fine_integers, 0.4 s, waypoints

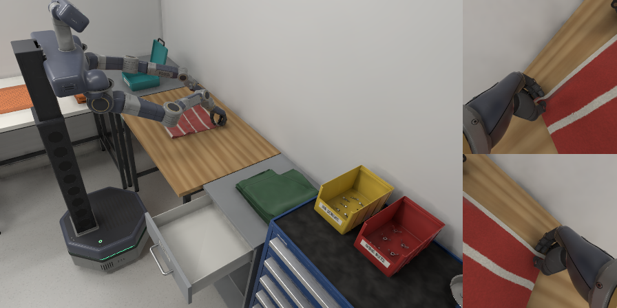R 709 -138 815, -3 -5 -100, 100 1 -3, 15, tips 16 36 122, 21 64 124, 4 67 124, -12 66 122, -27 68 109. L 731 107 815, -2 6 -100, -98 20 3, 12, tips 16 -38 121, 21 -64 124, 4 -66 124, -13 -66 122, -28 -68 109. Base. Camera -134 -1441 1857, 46 62 -63, 83 -55 8
70948,-13755,81506,22040,22200,-935,1472,1571,3555,12180,2103,6386,12433,426,6669,12431,-1247,6566,12162,-2735,6790,10910,73121,10720,81508,-19738,24205,897,1207,1594,-3793,12097,2091,-6368,12383,394,-6632,12420,-1256,-6590,12168,-2798,-6809,10948,0,0,0

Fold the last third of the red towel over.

70662,-13872,81410,21923,22218,-1010,0,1809,5502,11510,2037,4996,12063,426,5760,12231,-1247,5969,12163,-2752,6176,10910,72889,10781,81416,-19729,24213,1064,0,1757,-5672,11433,2037,-5039,12074,393,-5683,12223,-1256,-6015,12168,-2800,-6231,10948,-51,-3,0
